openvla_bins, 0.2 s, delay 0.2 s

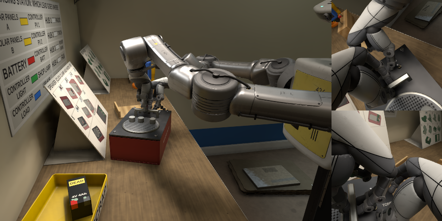R -68 -14 963, -35 93 9, -68 -31 66, 42, tips 14 22 134, 25 80 135, 6 80 135, -11 44 71. L -76 -4 900, -1 99 11, -17 11 -98, 7, tips 17 -41 133, 24 -64 135, 7 -64 134, -11 -47 60. Base. Camera 1271, 2 -93 -36

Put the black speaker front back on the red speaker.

128 125 127 128 128 128 121 128 127 128 128 129 128 128 130 128 128 128 128 128 128 128 128 128 128 18 127 143 134 128 120 131 129 121 131 128 128 128 128 128 128
